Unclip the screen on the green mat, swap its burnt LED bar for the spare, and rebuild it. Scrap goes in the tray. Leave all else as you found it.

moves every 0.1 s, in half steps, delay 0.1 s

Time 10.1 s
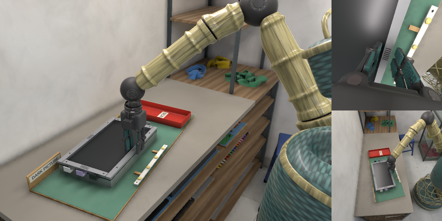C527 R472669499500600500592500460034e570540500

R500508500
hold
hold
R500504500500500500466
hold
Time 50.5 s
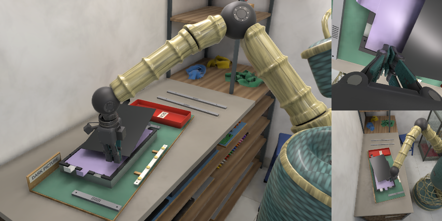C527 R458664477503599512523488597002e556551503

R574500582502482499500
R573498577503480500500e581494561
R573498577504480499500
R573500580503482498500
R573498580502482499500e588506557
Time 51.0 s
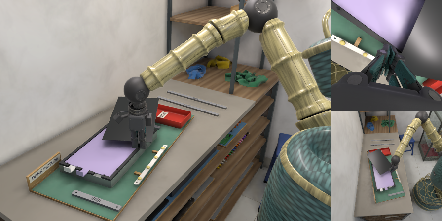C527 R479664499500599512504488599002e578550521

R575498579503482500500
R575500579504482499500
R571498577504480499500e592518548
R571496577503480498500e597526552
R574500582502482499500e597526545
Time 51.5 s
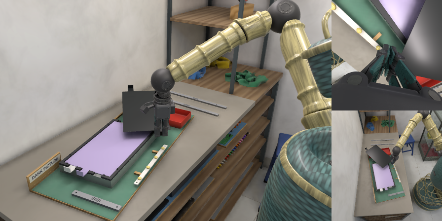C527 R499664521498599512484488598002e603554537

R573498580503482500500
R572498576503482500500
R573498577504480499500e600536532
R573498580504480499500e601544531
R573500580503482500500e598544524
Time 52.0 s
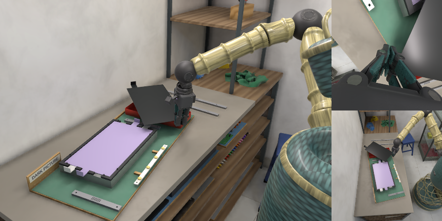C527 R519664543496599511465488593002e631563548

R572498579503482500500
R572496579503482500500
R573498580503482500500e594558514
R573498580503480500500e591564514
R572498579503480500500e586562508
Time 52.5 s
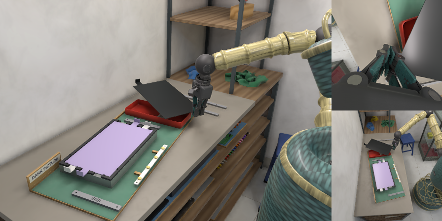C527 R539664566494599510448488585002e658578554

R572496579504482499500e581564504
R572496579504482499500
R573498580503480500500
R573498580503482500500e568580501
R572496579503482500500e563608507
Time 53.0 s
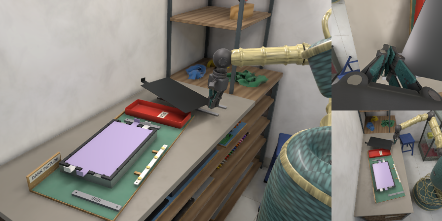C527 R560664588492599508432488573002e679596556

R572496579503480500500e554624509
R572498579503482500500e544618505
R569500575503484500500e534598499
R557510562503486500500e526568495
R542520546503488500500e515544496
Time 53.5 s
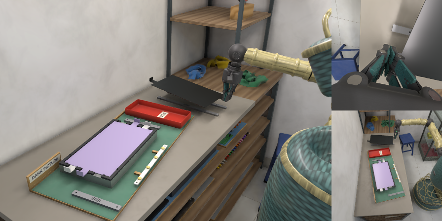C527 R579665609491599507420489559002e692625557

R524536529502492499500e513538498
R514548515502496499500e506530498
R505552504502498499500
R499538496502500499500
R495518494500500497500
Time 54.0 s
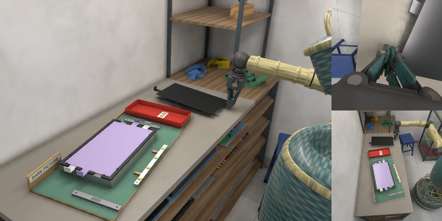C527 R585678616493600506417491555002e695633557

R495510494499500498500
R496502495499500498500
R499502496498500497500
R499504498498500497500
R500504500499500498500
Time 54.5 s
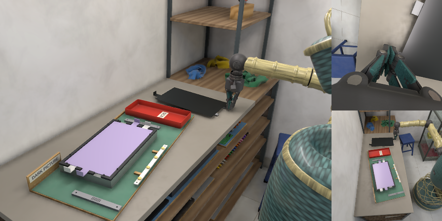C527 R585679615497600503417496555002e693630557

R501506502500500497500
R502506503500500497500
hold
hold
R504504505
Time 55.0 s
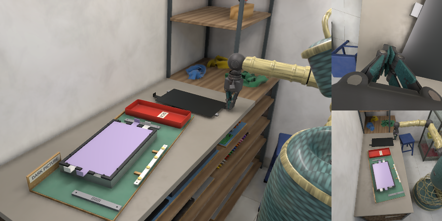C527 R584679614499600502416498555002e692629558

R504504505498500501510
R501504502500500500509
hold
hold
R500502500
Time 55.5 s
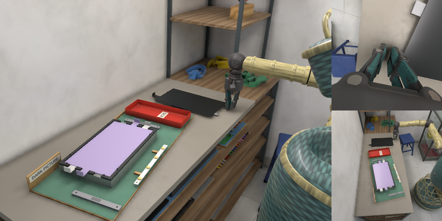C527 R585679615498600502416498555015e692629558

R500492500
R499476498
R496446495500502500500
R492424489
R474424475500506500500
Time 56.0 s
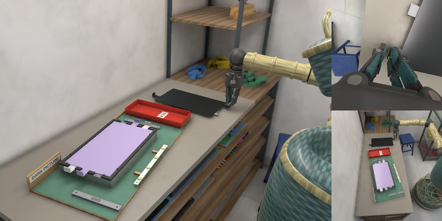C527 R585672615498600501417498556015e692628558

R453438458499510498500
R434462439500514497500
R421480425502518499500e464460509
R417492420500520500500e464466509
R415496421500520500515e457462510
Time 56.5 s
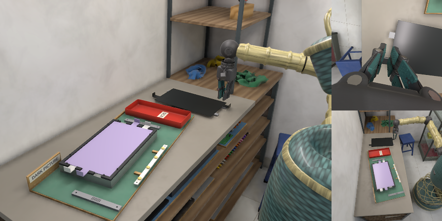C527 R570661601499600502425498566015e684615560

R415498424500520500500
R419500426500520503500
R421500429500520503500
R424500432498520501500e441456505
R423504435497520502500e432456503
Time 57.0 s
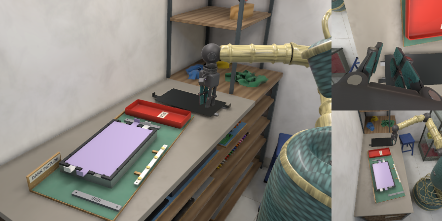C527 R547659579500600503438497578030e668600561

R420502430497520502500e430454500
R418494424500520503500e423452498
R417494423501520502500e418452494
R419498426500520500500e413454491
R417498427498520501500e412456486
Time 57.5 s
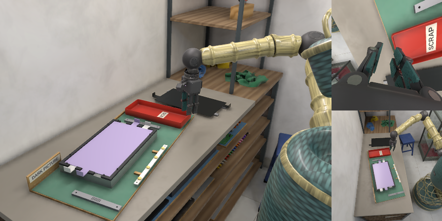C527 R525659560500600503454497589030e647586561

R417496427500522503500e412458483
R419496426501520502500e410462480
R418496424500520503500e408464477
R416498425498520501500e405468474
R416496425498520501500e404470470
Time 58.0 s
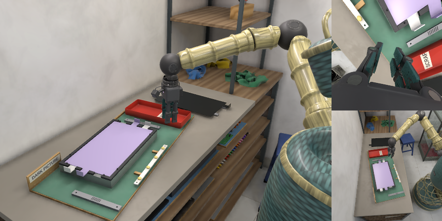C527 R503659539500600503472497596030e622575556

R417496427501520502500e408472464
R419496426501520502500e408476462
R419496426498520501500e409478459
R419496426498520501500e409480456
R419498426501520502500e409486453
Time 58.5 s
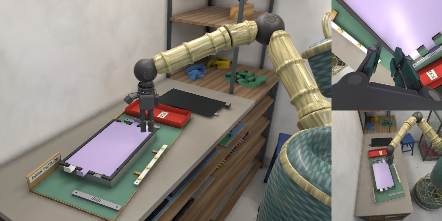C527 R480658519501600503491497600030e595567545

R419498426501520502500e411490449
R418496424500520503500e413492445
R419496426500520503500e417494443
R419496426500520500500e417498440
R419496426500518500500e417502437
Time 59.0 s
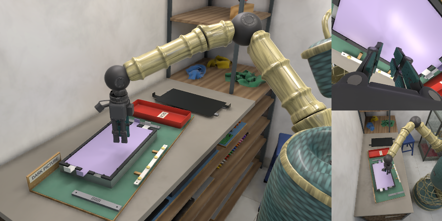C527 R458657498501600504511496599030e570564530

R419498426501518502500e422504436
R419498426500520503500e423508435
R420496427500520503500e425512431
R420496427501520502500e429516429
R424500429501518502500e430520430
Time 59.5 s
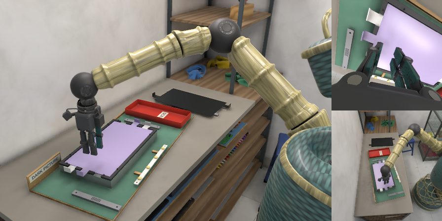C527 R436656478502600504529496596030e548566512

R438508441500514500500e444520442
R453516458500512503500e457522457
R473522478500508503500e474518479
R490524493
R499514498
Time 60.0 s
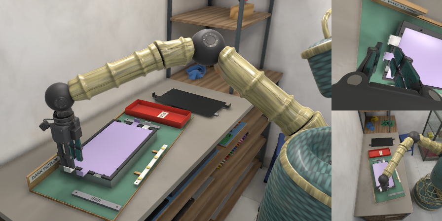C527 R423660465502600504540495592030e533572497

R502506499
hold
hold
R501506502500500500483
R501514502
R500526500
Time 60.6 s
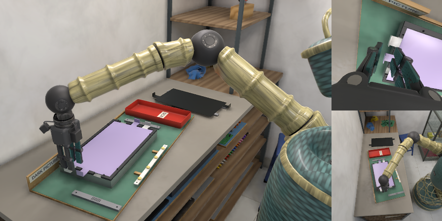C527 R423662465502600504540496592030e533572498

R498534501
R500532503
R501524502
R502514499
R502508499
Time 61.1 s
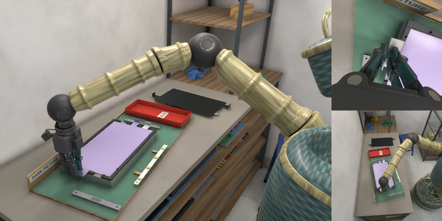C527 R423670466502600504540496592013e531575498

R500504500
hold
R500500500500500500487
hold
hold
